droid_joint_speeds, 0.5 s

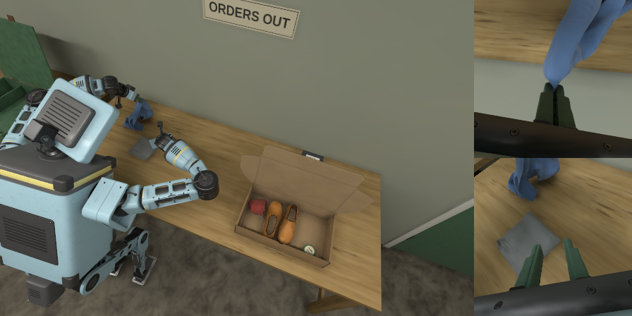R joints 131 68 -98 132 71 -41 28, 504 -172 126, 53 55 -64, 72 -70 0, 31. L joints 136 17 -92 75 76 -66 -134, 704 34 189, 58 -19 -79, 30 95 0, 3. Torso joints 319. Base. Camera -200 -740 1071, 60 11 -79, 26 -96 6

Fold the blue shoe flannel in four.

[0.00, 0.00, 0.00, 0.00, 0.00, 0.00, 0.00, 0.72, 0.17, 0.13, 0.04, 0.21, 0.12, -0.14, 0.05, 1.00, 0.001, 0.000, 0.000, 0.000]
